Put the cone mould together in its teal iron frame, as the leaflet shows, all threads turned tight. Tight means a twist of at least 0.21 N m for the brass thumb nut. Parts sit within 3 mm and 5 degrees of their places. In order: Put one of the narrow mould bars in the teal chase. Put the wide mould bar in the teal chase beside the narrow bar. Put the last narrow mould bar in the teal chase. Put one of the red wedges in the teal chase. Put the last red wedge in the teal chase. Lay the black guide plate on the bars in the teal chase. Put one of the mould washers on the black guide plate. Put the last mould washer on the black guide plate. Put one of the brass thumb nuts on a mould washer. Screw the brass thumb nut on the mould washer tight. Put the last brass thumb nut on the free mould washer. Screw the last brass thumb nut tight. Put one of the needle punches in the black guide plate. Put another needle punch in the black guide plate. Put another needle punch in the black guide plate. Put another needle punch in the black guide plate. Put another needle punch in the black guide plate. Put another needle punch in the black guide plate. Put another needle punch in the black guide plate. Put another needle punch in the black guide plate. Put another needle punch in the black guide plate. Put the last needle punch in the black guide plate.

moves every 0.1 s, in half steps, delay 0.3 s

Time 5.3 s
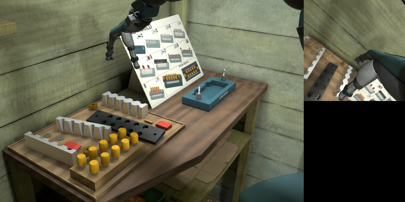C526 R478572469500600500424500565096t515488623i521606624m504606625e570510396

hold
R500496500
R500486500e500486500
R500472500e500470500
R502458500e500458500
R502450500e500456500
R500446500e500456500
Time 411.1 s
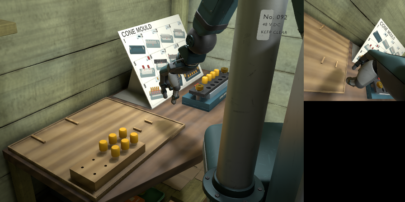C526 R514600464500600500449500586016t515525624i515569625m507543574e557475398

hold
R492500490500498500500t501502500i500498500
R479502468500492500500t501506499i501493499m500501498
R464504444500486500500t500502500i500498500m500501500
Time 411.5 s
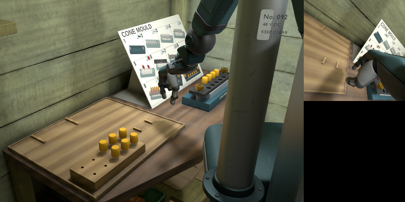C526 R513600464500600500449500586016t515525624i515569625m507543574e557475398

R448506424500480500500t500506499i500494498m500500498
R437506411500474500500t500497501i499503501m500500501
R433506404500472500500t500497501
R433506402498472500500
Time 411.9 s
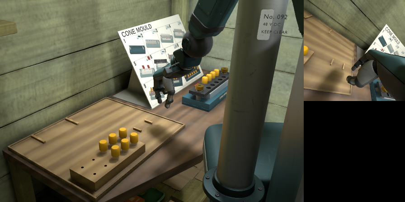C526 R508601456500600500442500582011t515528624i516565625m507544573e556474396

R431506401498470501500i500501500
R430508399500470502500
R430508399500470502500
R433510402498470500500
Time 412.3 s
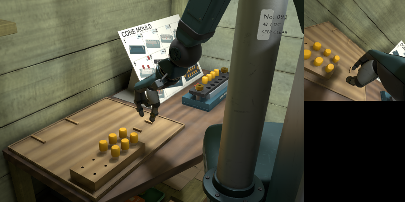C526 R496602437501600500427500568014t515526624i515568626m507544574e552473390

R437514409498472500500
R453524431498480501500
R474534461
R490532483
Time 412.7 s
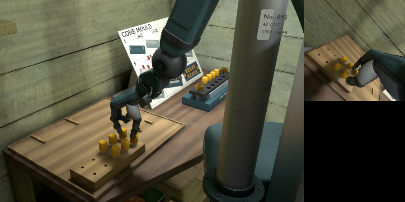C526 R483604418501600500414501551015t515526624i515567626m507544574e546474384

hold
hold
hold
hold
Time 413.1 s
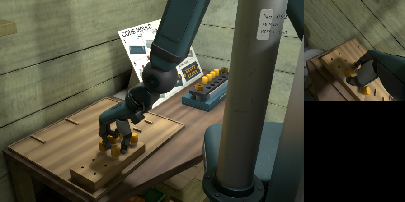C526 R478610411500600499411501546015t515526624i515567626m507544574e539477384

hold
hold
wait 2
Rt500506500i500495500
hold
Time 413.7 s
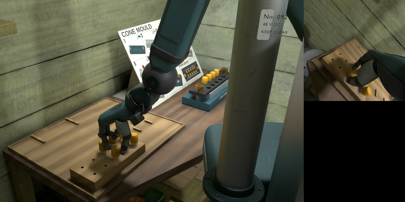C526 R478610410500600499411500546015t515526624i515567626m507544574e539477384

Ri500494500
Rt500501499i500498499
Rt500506498i501493498m500500499
Rt501511497i502489497m500500497
Rt501514496i502487496
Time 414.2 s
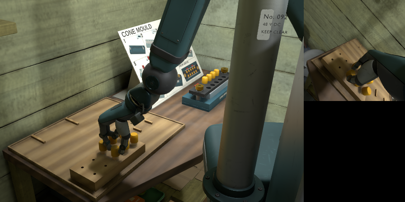C526 R478610410500600499411500546009t515530625i515564626m507544574e539477384

Rm500500497
R500488500m500500497
R500470500m500500497
R500454500m500500497
